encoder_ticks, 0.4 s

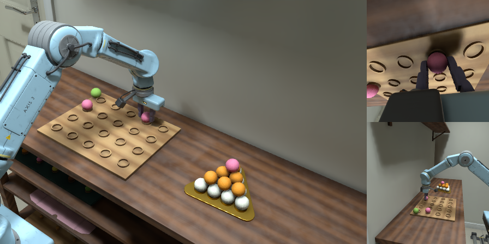R joints -6 46 -13 79 -6 65 -28, 665 -22 38, 0 0 -100, 0 -100 0, 35. Torso joints 437. Base. Camera -147 -617 758, 71 38 -59, 52 -85 8
1984,2575,1895,2951,1982,2788,1729,35,437,0,0,2048

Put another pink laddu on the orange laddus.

1992,2541,1890,2936,1955,2846,1706,32,437,0,0,2048
